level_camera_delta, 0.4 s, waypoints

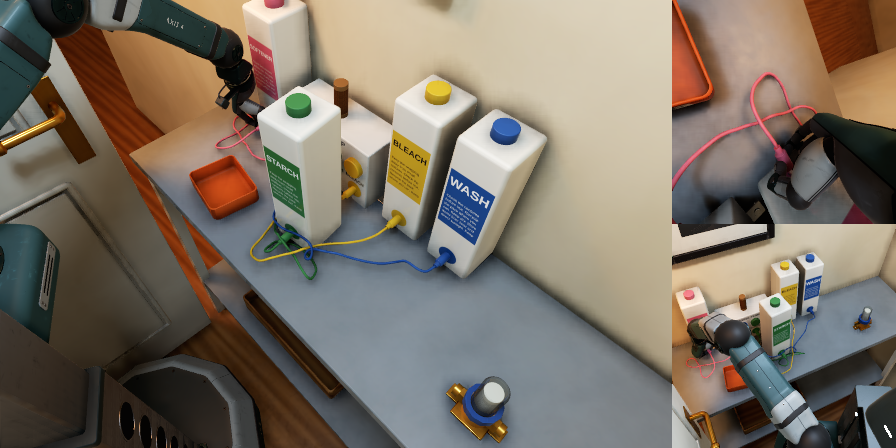R -174 728 836, 63 77 -13, -59 58 57, 3, tips 19 34 106, 19 59 108, 7 45 63. Base. Camera 760, -1 80 60, 100 1 0

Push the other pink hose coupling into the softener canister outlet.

R502500501500500500511t498492500i499508499m500499505 B500500500
